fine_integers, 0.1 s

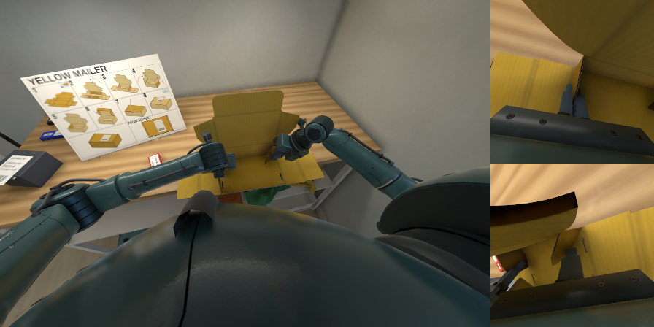R 455 -207 816, 32 39 -87, -11 -89 -44, 0. L 460 0 808, 49 -2 -87, -3 -100 0, 2. Base. Head -13 54. Camera 100 -16 1302, 58 -13 -80, -22 -98 0
45502,-20699,81648,-26682,2495,-4037,0,45991,5,80839,30273,-489,7881,243,0,0,0,-2191,9368

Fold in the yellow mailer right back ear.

46874,-18428,81659,-27504,1732,-4823,18,46124,114,79973,30378,-482,7691,27,-1,1,0,-2189,9359
